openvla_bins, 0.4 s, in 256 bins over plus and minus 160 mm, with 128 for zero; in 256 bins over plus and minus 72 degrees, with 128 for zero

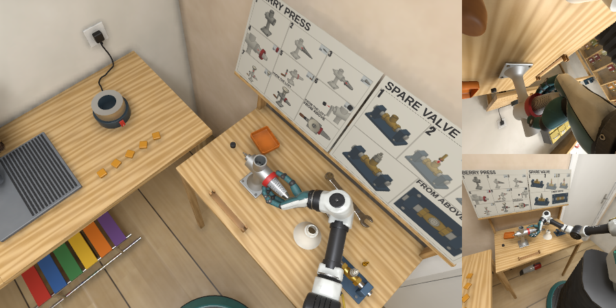R 139 91 1066, -66 -67 34, -53 73 42, 52, tips 16 14 125, 21 80 125, 3 82 126, -13 74 121, -28 77 110. Base. Camera 1968, 0 -46 -89

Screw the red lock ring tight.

129 127 126 156 158 113 176 128 113 129 128 138 128 128 138 128 128 140 128 128 137 128 128 128 128
